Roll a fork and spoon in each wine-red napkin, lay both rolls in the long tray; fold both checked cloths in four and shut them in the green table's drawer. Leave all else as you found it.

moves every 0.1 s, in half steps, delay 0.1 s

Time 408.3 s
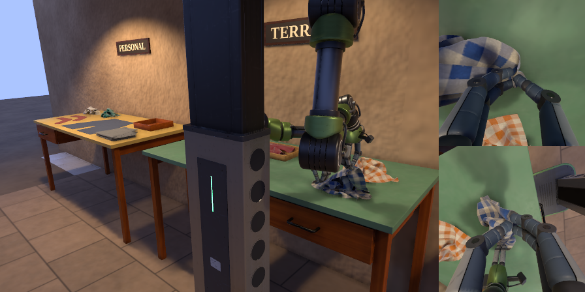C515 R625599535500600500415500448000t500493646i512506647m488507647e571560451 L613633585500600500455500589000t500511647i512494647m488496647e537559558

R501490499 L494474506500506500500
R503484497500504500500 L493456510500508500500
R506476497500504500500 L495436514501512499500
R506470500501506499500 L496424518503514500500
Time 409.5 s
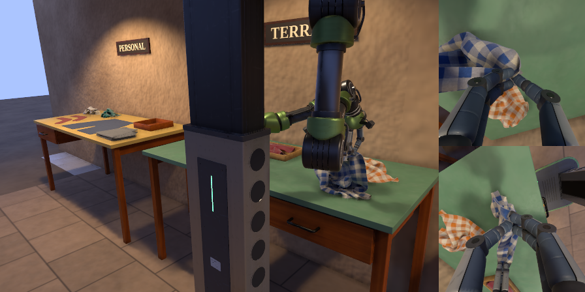C515 R627586539503600503412504453000t500493646i512506647m488507647e574562457 L615603596504600505477496597000t500510646i512495646m488497647e532560559

R499456521504504496500 L512418537507522496500
R499454521504506496500 L509418537506522497500
R499452524506506494500 L509418537507524498500
R496448527508506494500 L506418537507524498500
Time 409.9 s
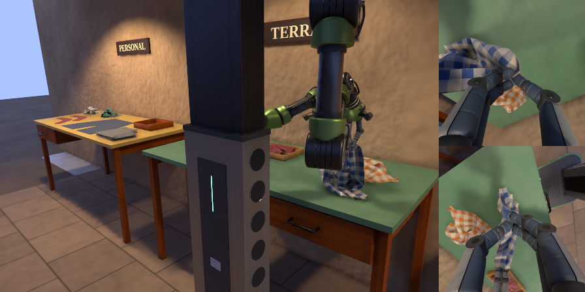C515 R628579543505600505411507456000t500493646i512506647m488507647e576563461 L617590602507599507489494599000t500510646i512495646m488497647e534560561

R495448528508506494500 L506418537507526498500
R493446530508506494500 L503418537507526498500
R492446531508506494500 L505418538507526498500
R492444531508506494500 L504416540507526498500
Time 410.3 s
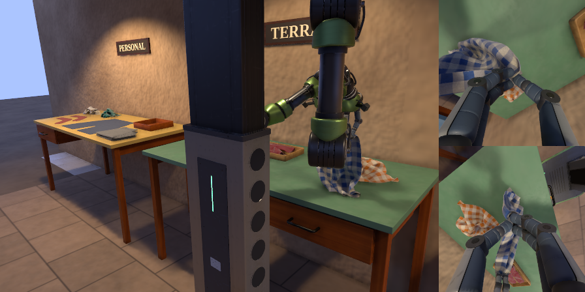C515 R628571548509599510409512459000t500493646i512506647m488507647e579564466 L618576608509599510504490599000t500510646i512495646m488497647e537559563

R492444531510508493500 L503416537507528498500
R492440528510508493500 L503416537507528498500
R493436527510508493500 L503416534507528498500
R493430524511508491500 L502416532508528500500
